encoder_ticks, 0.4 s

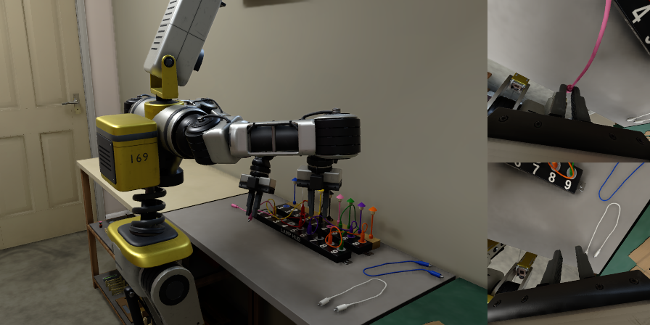R joints 110 66 -118 125 91 -78 21, 353 -262 198, 0 -1 -100, 58 -81 0, 25. L joints 85 24 -110 97 108 -66 92, 340 37 99, -36 -18 -91, 45 -89 -1, 11. Torso joints 473. Base. Camera -415 -1078 643, 53 81 -27, 84 -55 -1
3302,2795,709,3469,3088,1159,2292,25,3019,2323,793,3154,3282,1298,3094,11,473,0,0,2048

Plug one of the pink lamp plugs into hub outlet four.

3302,2796,710,3468,3090,1159,2291,25,3078,2253,757,3137,3155,1298,3121,0,473,0,0,2048
